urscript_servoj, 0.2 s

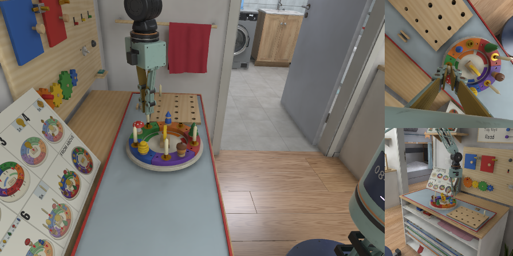R joints 28 53 95 0 32 -68, 767 -393 130, 0 0 -100, -64 77 0, 10. Torso joints 160. Base. Camera 669 435 557, -7 -85 -52, -100 5 6
servoj([0.4892, 0.9257, 1.6535, -0.0023, 0.5634, -1.1809])
rq_move(240)
set_torso([0.160])
set_base([0.000, 0.000, 0.0000])

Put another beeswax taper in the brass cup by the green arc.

servoj([0.4892, 0.9292, 1.6535, -0.0024, 0.5599, -1.1807])
rq_move(246)
set_base([0.000, 0.000, -0.0001])
